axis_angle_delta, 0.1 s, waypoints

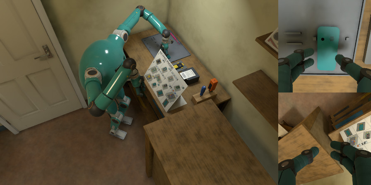R 391 -256 1236, 26 2 -97, -23 97 -4, 22, tips 0 -20 145, 12 19 146, -12 19 147. L 341 466 877, -1 0 -100, 67 -74 -1, 42, tips 0 30 146, 12 -29 147, -12 -29 146. Base. Camera 669 -943 2275, -23 53 -82, 93 35 -3

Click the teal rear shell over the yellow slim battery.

right position: 0.1 0.1 0.0; rotation: -0.94 -0.32 0.15 0.4; gripper: 2.2; thumb: 0.0 0.0 0.0; index: 0.0 -0.1 0.0; middle: 0.0 0.0 0.0
left position: 0.1 -0.3 -1.1; rotation: 0.47 0.63 0.62 0.1; gripper: 4.1; thumb: 0.0 0.0 0.0; index: 0.0 0.0 0.0; middle: 0.0 0.0 0.0
base: 0.0 0.1 0.0
